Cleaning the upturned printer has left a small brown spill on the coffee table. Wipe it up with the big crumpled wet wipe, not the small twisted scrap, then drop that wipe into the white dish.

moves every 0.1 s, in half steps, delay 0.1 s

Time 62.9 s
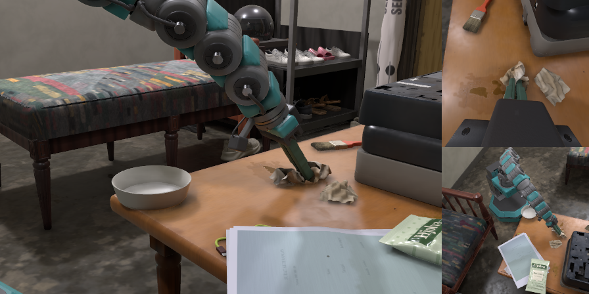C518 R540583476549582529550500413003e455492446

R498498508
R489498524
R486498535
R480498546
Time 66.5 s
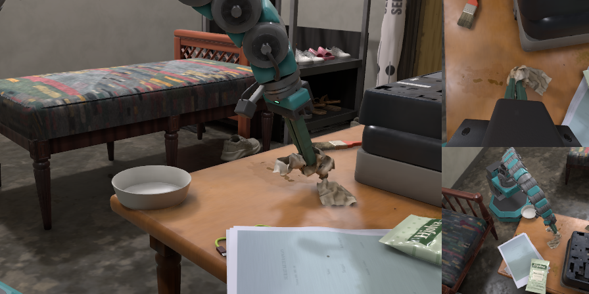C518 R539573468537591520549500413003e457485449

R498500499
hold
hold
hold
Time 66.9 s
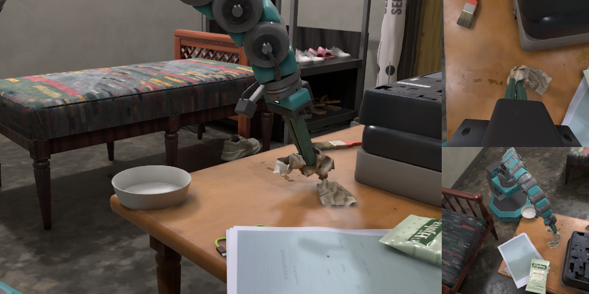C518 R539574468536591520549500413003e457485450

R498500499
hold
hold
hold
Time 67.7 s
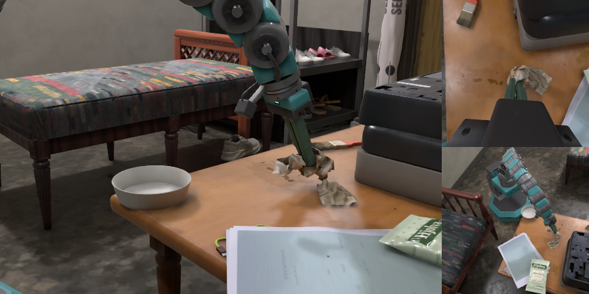C518 R539574468536591520549500413003e457485450

hold
R506502514504500493500
R512506532509500484500
R518510542510500481500
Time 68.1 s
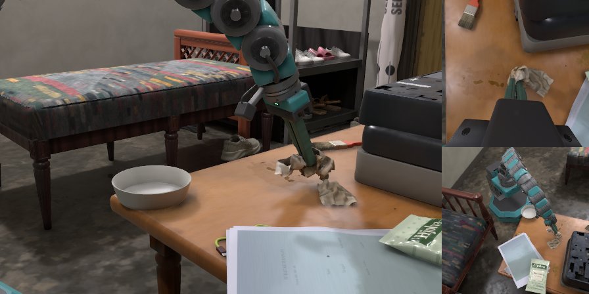C518 R540575471540589522549500413003e457485450

R521516545510500481500
R518528539511498483500
R514534528509500482500
R507526522509500484500
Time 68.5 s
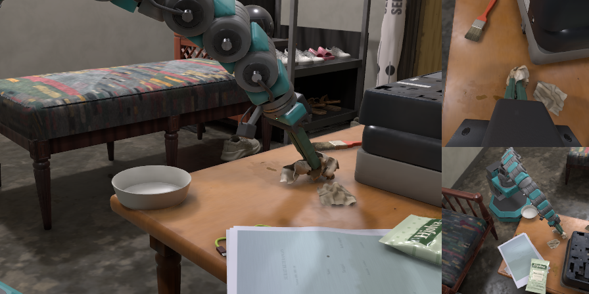C518 R544580479550581529549500413003e456490449

R497516523507500488500
R491506525
R489498528
R483498536
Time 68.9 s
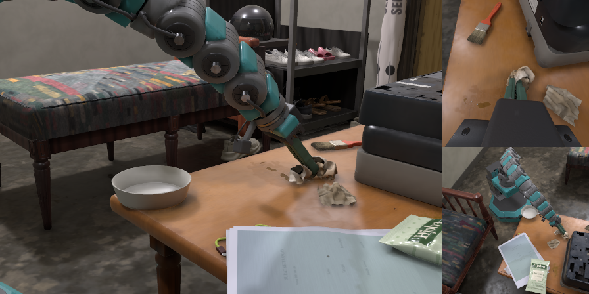C518 R543583485556577531549499413003e456495448

R479498539
R481496540
R479496543
R475498546
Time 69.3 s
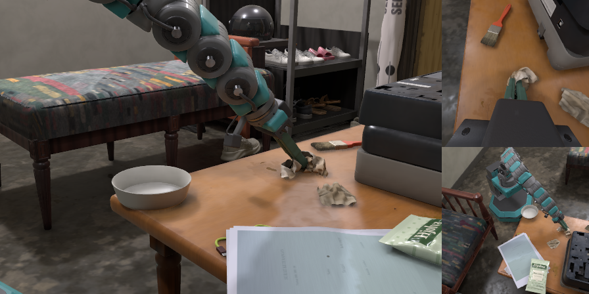C518 R540583492556577531549499413003e455491454

R476496544
R477496542
R476500541
R477500538
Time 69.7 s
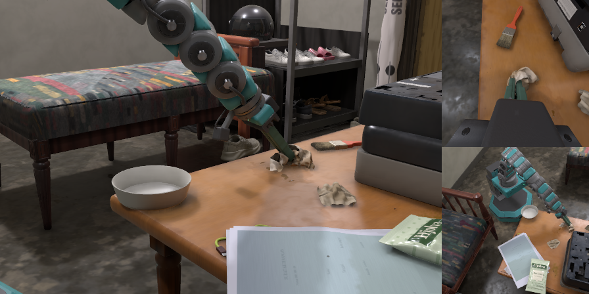C518 R534583503556577531549499413003e454488462

R482498533
R486496531
R487498525
R489498517
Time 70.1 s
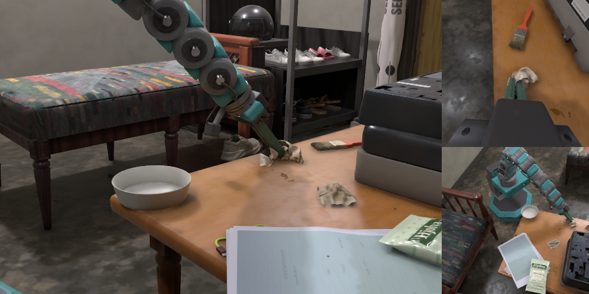C518 R530583510556577531549499413003e452486469

R493500510
R495500504
hold
hold
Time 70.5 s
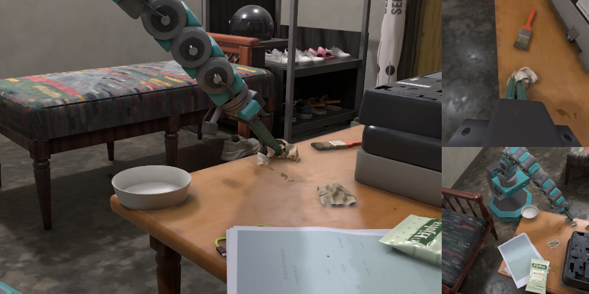C518 R529583512556577531549499413003e451486471

R496496495493500512500
R490494490486500526500
R484488483484500530500
R476486478483500532500
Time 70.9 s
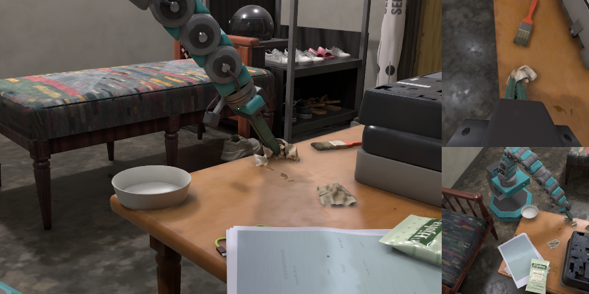C518 R527583511546585526549500413003e452483474

R473482474483500532500
R471484473483500532500
R474486472483500532500
R473494474483500532500
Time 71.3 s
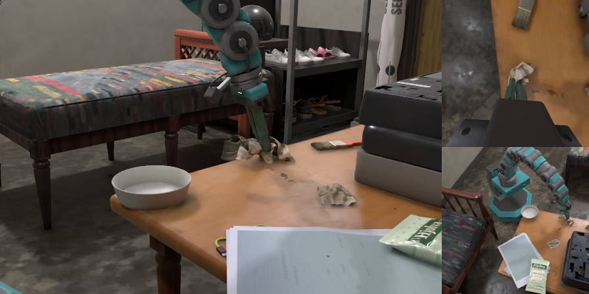C518 R522580506525596514549500413003e455479479

R474502477481500531500
R478506477481500531500
R476512478483500532500
R477516479483500532500
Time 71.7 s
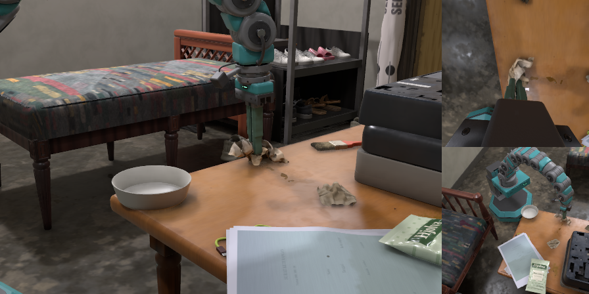C518 R517580501505600503549500413003e461482485

R482512479483500532500
R485514481483500532500
R494508481486500522500
R499504481490500515500
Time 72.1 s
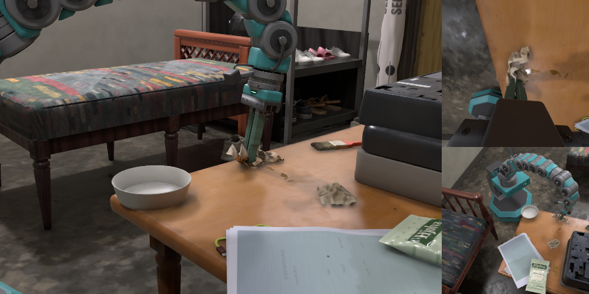C518 R513584497480597489549500413003e470493491

R507498474
R513502468
R519496460
R522498455
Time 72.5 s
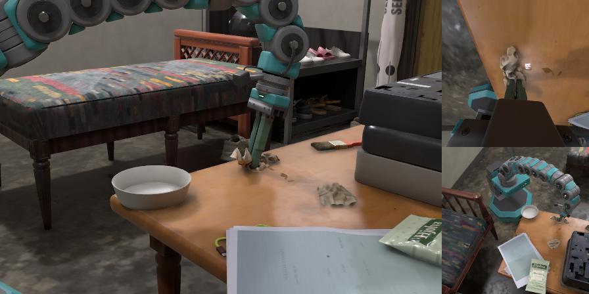C518 R515584491476596486549500413003e475498491

R522500451501500498500
R525500450
R525498450
R526500452501500498500
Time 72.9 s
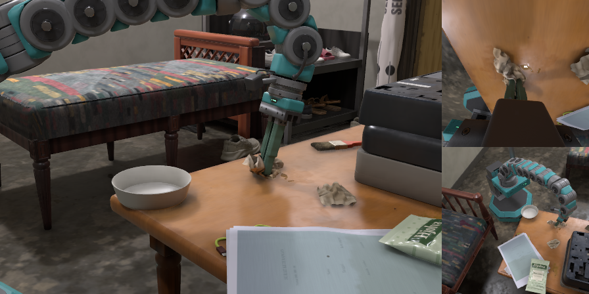C518 R520584481476596486549500413003e478501485

R522500455
R519496460501500498500
R513498471
R508500477
